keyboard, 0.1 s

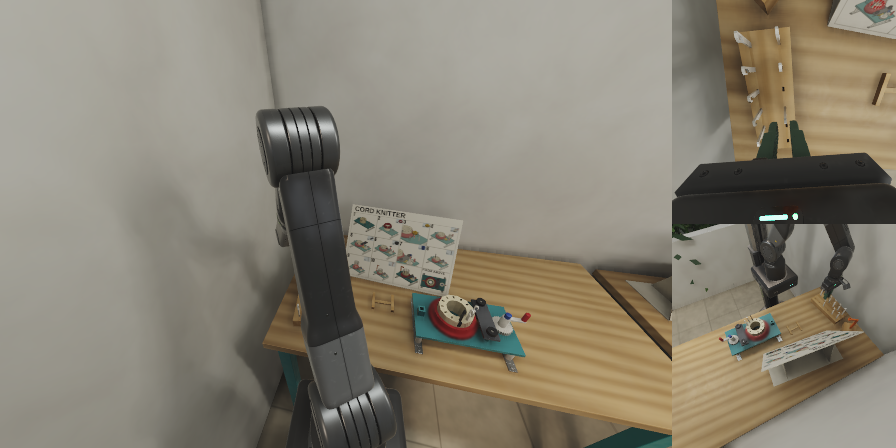R -73 620 542, 0 100 0, 100 0 -5, 16. Base. Camera 1562, 0 57 82, 100 0 0

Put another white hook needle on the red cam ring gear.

-
